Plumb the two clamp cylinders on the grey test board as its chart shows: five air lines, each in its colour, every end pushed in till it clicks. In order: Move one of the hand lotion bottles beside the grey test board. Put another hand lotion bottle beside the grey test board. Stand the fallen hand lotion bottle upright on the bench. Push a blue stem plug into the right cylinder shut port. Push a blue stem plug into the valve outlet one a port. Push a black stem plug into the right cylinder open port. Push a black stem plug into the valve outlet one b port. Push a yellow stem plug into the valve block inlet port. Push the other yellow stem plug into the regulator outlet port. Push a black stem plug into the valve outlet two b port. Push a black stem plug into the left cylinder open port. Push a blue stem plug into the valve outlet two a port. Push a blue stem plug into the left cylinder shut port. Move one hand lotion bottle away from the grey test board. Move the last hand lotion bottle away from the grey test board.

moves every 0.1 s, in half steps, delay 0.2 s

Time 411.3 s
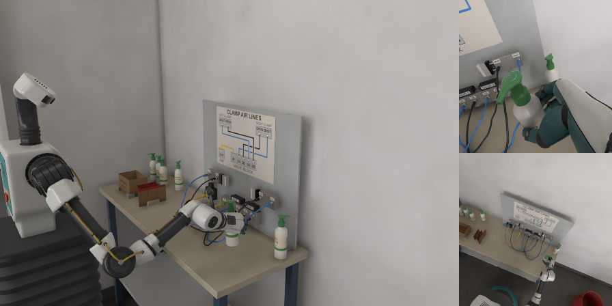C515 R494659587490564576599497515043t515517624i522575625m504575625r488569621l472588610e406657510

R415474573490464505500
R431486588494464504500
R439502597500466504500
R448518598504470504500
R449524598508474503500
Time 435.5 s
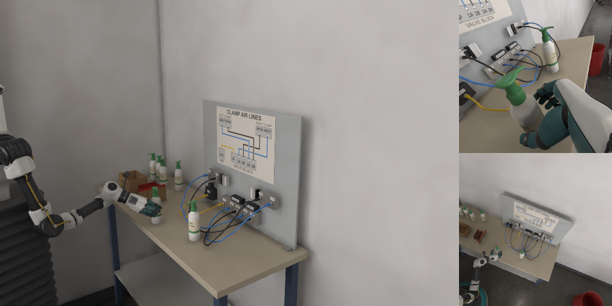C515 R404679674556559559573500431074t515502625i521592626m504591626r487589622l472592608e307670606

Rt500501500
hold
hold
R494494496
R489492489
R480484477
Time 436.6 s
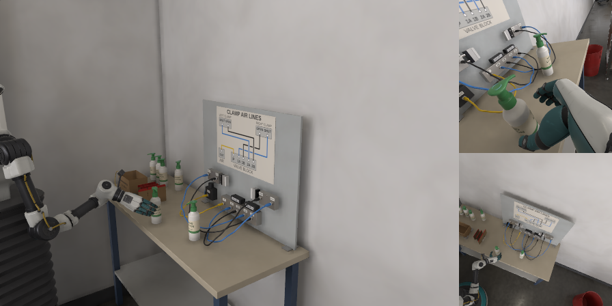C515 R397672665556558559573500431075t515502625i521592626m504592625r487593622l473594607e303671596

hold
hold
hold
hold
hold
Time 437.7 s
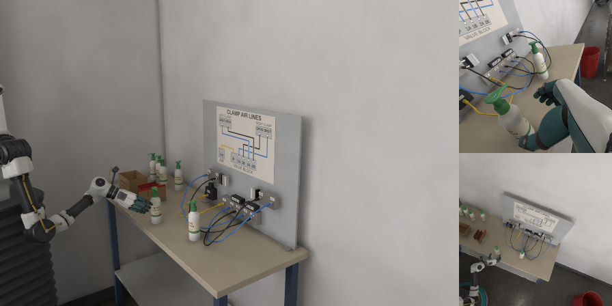C515 R395669663556558559573500431075t515502625i521592626m504592625r487593622l473594607e303670594

R490430495504504500500
R488418495506506500500i500506499r500506500
R487404493508510497500i500504499r500502500l500502499
R489400493512512495500
R487398493511514491500
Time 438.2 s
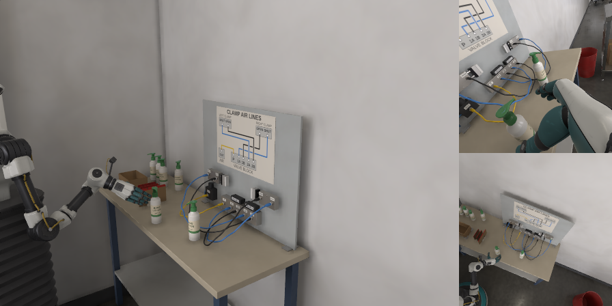C515 R393653662559556559570502428096t515488623i521605624m504606626r488607621l472604603e307670598

R485398491511512485500
R483398493509514483500
R485398493509516481500
R486408495509518483500
R486424495507516485500
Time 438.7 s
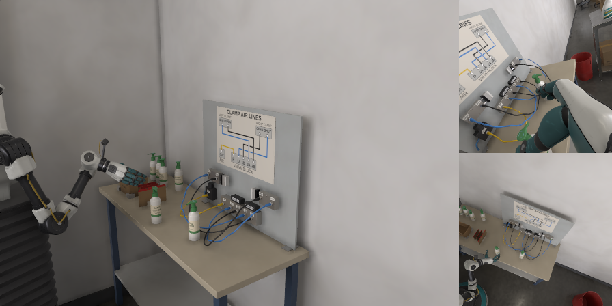C515 R390626659571543555561502421096t515488623i521606624m504607625r488607621l472604602e310668614

R488440497505512490500
R490456497503508492500
R494476498
R496490498502502498500
R496496500
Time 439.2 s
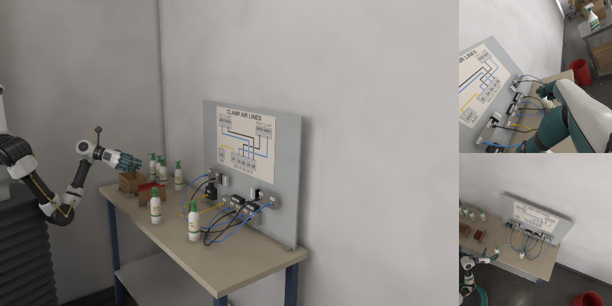C515 R389613658580534550553500415096t515488623i521606624m504607625r488607621l472604602e310666626

hold
hold
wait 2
R498496500
hold
hold
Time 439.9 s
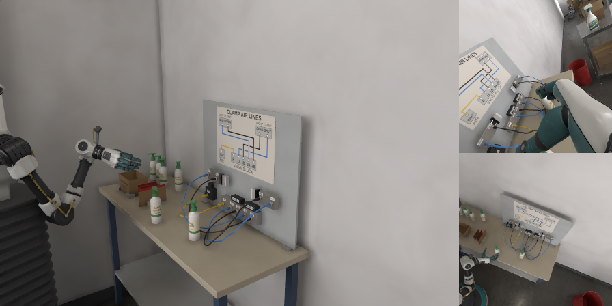C515 R388613658580534550553501415096t515488623i521606624m504607625r488607621l472604602e310666626

hold
hold
hold
hold
hold
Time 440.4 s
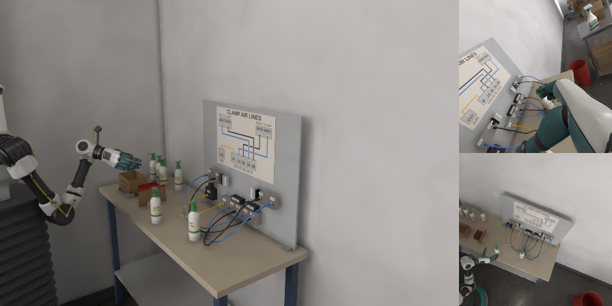C515 R389613658580534550553501415096t515488623i521606624m504607625r488607621l472604602e310666626

hold
hold
hold
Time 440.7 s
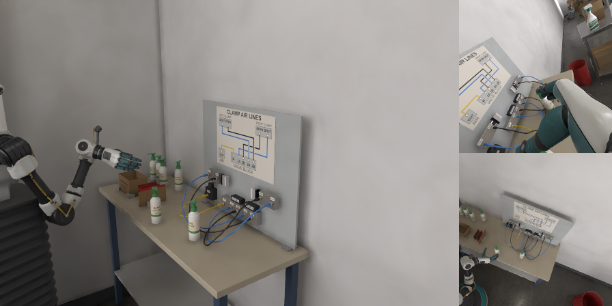C515 R389613658580534550553501415096t515488623i521606624m504607625r488607621l472604602e310666626

hold
hold
hold
hold
hold
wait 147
done
